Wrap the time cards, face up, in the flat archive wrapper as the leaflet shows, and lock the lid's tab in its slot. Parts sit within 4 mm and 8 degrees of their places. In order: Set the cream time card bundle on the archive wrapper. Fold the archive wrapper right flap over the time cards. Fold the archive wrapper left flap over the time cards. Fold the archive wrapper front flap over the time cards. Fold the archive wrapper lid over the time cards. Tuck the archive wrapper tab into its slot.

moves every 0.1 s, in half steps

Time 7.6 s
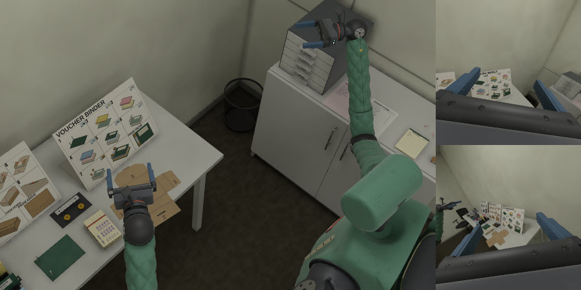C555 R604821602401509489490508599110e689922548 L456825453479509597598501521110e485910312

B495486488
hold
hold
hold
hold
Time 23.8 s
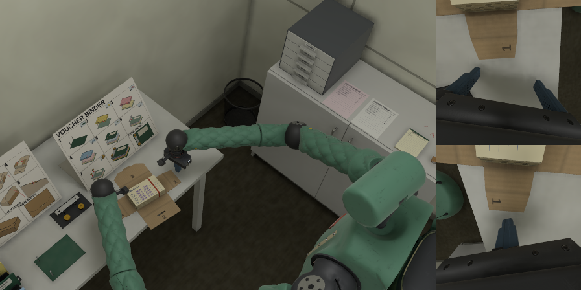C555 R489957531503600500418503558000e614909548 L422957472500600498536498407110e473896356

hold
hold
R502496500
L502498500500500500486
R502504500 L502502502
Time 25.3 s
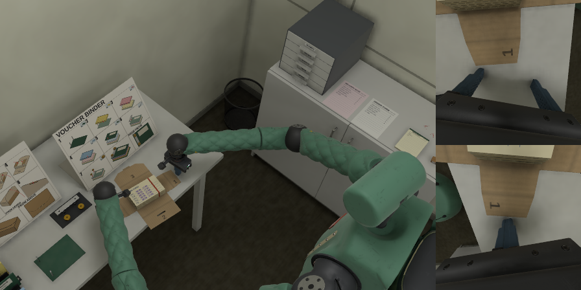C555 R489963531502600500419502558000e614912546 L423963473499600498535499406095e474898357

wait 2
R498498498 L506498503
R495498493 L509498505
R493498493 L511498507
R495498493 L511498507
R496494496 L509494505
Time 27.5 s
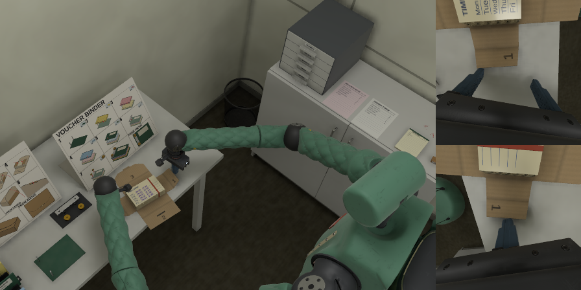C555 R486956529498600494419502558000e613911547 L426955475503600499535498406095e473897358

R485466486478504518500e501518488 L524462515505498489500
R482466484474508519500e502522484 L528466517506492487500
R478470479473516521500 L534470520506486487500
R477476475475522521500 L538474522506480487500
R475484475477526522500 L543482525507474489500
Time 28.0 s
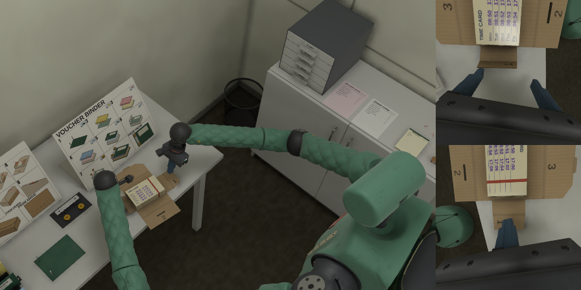C555 R480949523479594475427502568000e616917544 L434948480514599505546498411096e474898359

R476492477480526520500 L543490525507472489500
R476496477480528520500 L541494527507474489500
R478498477484526520500 L537496524507476489500
R487500486490518515500 L524498515505484494500
R496498496 L511496505502492498500
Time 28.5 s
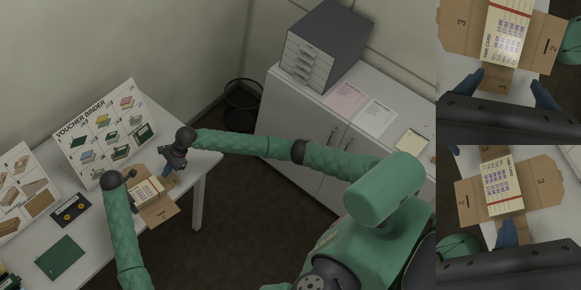C555 R475949519459586469441502581000e621926538 L442948486520597513562498422096e477903360

hold
hold
hold
R502496498
R507498505502496496500 L495498493498504502500
R520504514512490487500 L481502486495510506500
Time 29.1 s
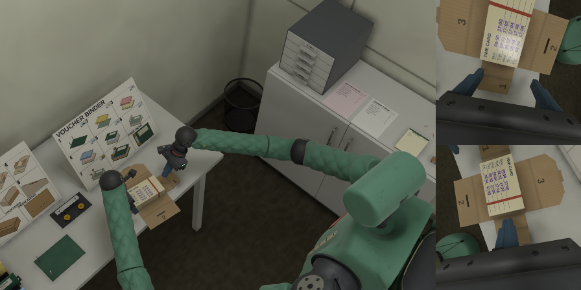C555 R475949520461587469440502580000e621925538 L441948485520597513561498421096e476902360

R530508524518484480500 L470506476495514509500
R531510524521482478500 L463508472494518513500
R531510524520482480500 L459508467492520513500
R531508526523482478500e475472511 L457508467490520513500
R531508526521484478500 L459510469492520513500
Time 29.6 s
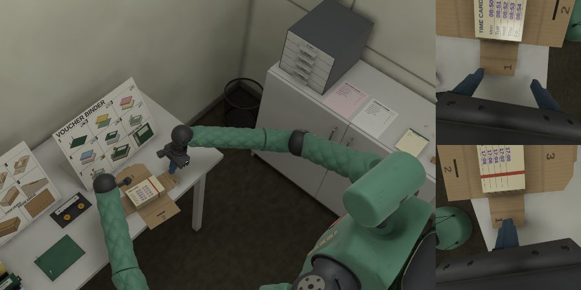C555 R483952526483597483428500570000e618917544 L430951477510599504548498412096e474898358

R530510524521484478500 L459512471492520513500
R530514524520482480500 L465520474492518513500e500498514
R528522523520482480500 L478526481495514511500
R522530519518486484500 L489530491497508510500
R513534510511490489500 L494526495497506508500
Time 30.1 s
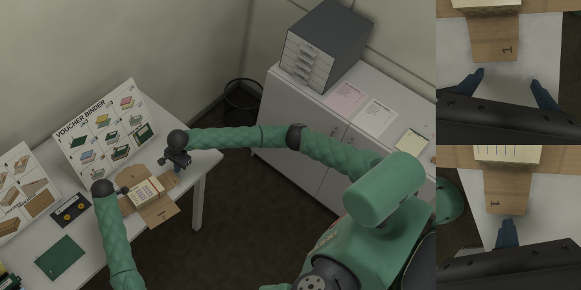C555 R489959531501600498419502559000e615912547 L423958472501600499536498407096e473897356

R508528503507494495500 L500518500
R504512500 L502508500
hold
R502496500
hold
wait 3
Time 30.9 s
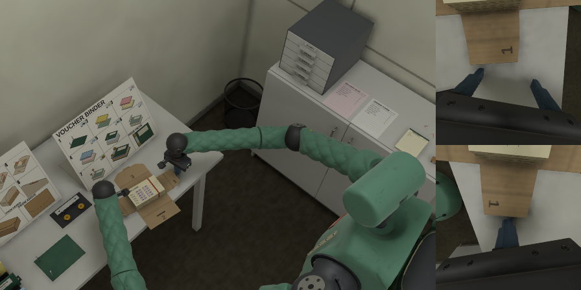C555 R489962532502600500418502558000e614912547 L423960472500600498535498406096e474897357

L504494500
hold
hold
hold
R500502498 L509496507
R496506496 L515496512500500498500
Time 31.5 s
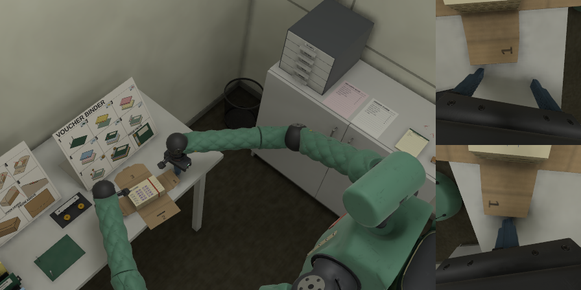C555 R489962531502600500418502558000e614912547 L423960473500600498535498406096e474897357

R495504493 L517494512
R494498495 L511494507
R496492498 L509492505500500498500
R498488498496500502500 L508492503500500496500
R496480496489500507500 L508490503503500494500
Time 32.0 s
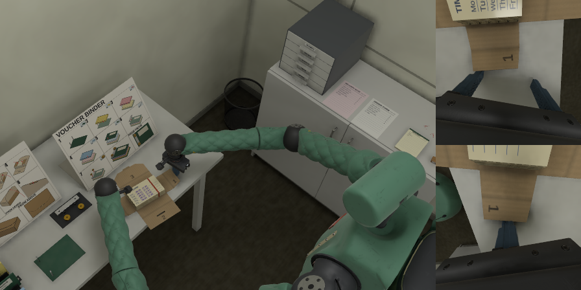C555 R487962530502600499418502558000e612912546 L426959475502600498535498406095e474898358

R495474493484500512500 L507488505503500492500
R493468491480500516500 L511482507505500489500
R489466489476502517500e503516488 L515476510506500485500
R484466484474506519500e502522482 L521472512506496483500
R480468482474510519500 L526472515506490483500
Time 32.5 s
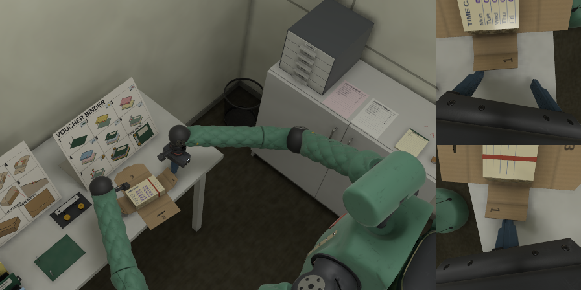C555 R484955528488597481419502559000e617915545 L428955477513599503536498407095e474898359

R478470477476516519500 L534472520508484483500
R477474475478520520500 L538472522508480487500
R475480475480524518500 L541474525505476493500
R476486477484528514500 L539478525502472498500
R478490479486528513500 L539484525500472500500e512520521
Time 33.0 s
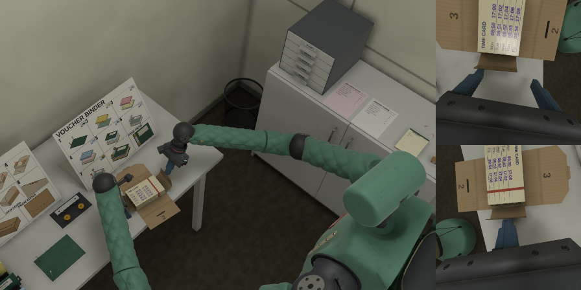C555 R477949522469589468431502573000e620922541 L437949482521597511553498415095e475900359

R480494480490526513500 L536488522500474500500
R487494486495518509500 L524492517500484498500
hold
L502496500
R502498500
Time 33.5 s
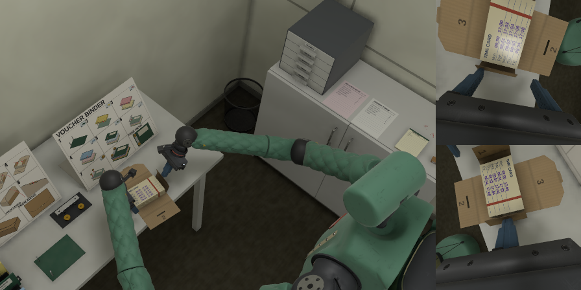C555 R474949519459586468441502581000e621926538 L442948486520597513563498422096e477903360

R500498498 L506496501500498500500
R493496493495500509500 L515496510500484500500
R485496486492502519500 L526496519498468500500
R482500482487510523500 L531496524496460498500
R480502480485516524500 L531496524496460496500
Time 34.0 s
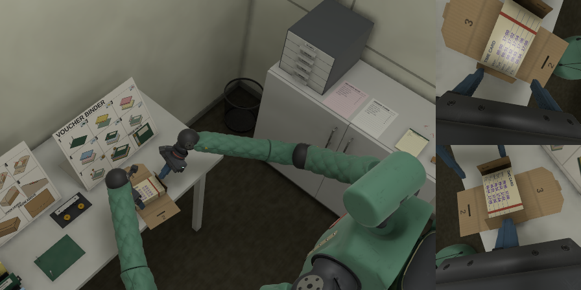C555 R471949516448578465445500583000e623929536 L446948489518597516579495439096e478905361

R478504479485520522500e509546453 L526496521498462496500
R480506482490522521500 L522498521498462498500
R484510482492522515500 L518498520498460496500
R489510489497520510500 L516498520496460496500
R495508493498512504500 L512498519494462497500e514516536
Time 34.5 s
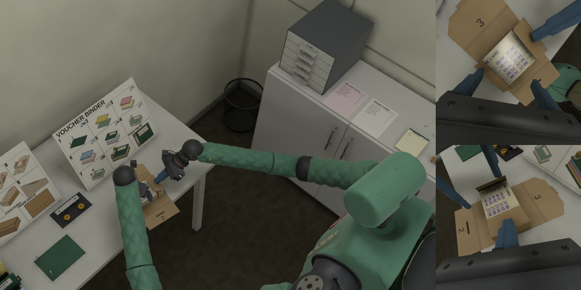C555 R466951512432567471460500592000e628939526 L451948494515597520595491470096e481909363

R498508498 L511496523492462497500
R500506500500502500500 L509498523490462497500
L505496523488462497500
L503498525490464497500
L501498524490464497500
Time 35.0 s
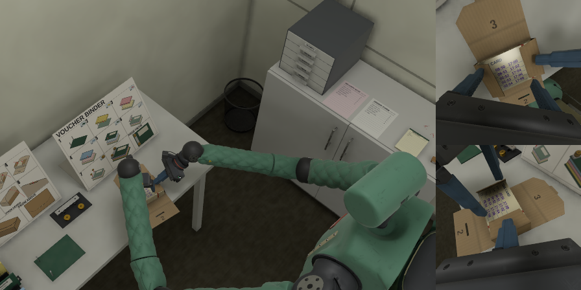C555 R466951512431566471461500592000e628940525 L452948501512598516599487504095e483911371

L501498524491462495500
L501498526491462493500
L499498526493462493500
L499500524493462493500e516504550
L497502522493462495500e516504550
